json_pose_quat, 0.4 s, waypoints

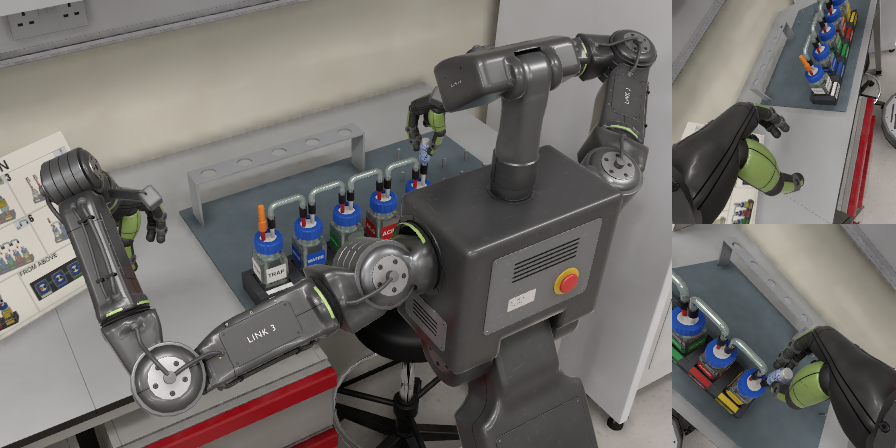R 398 -115 240, 0 3 -100, 97 25 1, 16, tips 15 30 124, 24 60 125, 6 62 125, -10 41 60, -22 41 55. L 309 478 281, -1 1 -100, -70 71 1, 60, tips 15 -9 124, 24 -85 125, 6 -85 126, -10 -40 66, -22 -40 59. Base. Camera -669 663 1038, 70 -38 -60, -49 -87 -2
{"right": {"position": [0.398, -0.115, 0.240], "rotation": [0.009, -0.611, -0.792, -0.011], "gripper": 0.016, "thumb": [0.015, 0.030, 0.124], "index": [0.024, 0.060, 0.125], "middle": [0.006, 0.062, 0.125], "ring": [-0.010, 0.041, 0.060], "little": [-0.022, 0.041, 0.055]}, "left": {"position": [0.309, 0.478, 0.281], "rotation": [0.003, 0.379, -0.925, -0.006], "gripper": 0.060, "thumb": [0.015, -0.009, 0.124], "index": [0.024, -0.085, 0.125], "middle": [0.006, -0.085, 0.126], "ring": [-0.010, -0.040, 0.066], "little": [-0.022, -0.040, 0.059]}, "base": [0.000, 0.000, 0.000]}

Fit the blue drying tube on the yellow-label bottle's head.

{"right": {"position": [0.398, -0.115, 0.234], "rotation": [0.009, -0.610, -0.792, -0.011], "gripper": 0.001, "thumb": [0.015, 0.035, 0.123], "index": [0.023, 0.059, 0.124], "middle": [0.006, 0.058, 0.123], "little": [-0.021, 0.041, 0.055]}, "left": {"rotation": [0.003, 0.375, -0.927, -0.006], "thumb": [0.016, -0.009, 0.124], "middle": [0.005, -0.086, 0.126], "ring": [-0.010, -0.041, 0.065], "little": [-0.021, -0.040, 0.059]}}
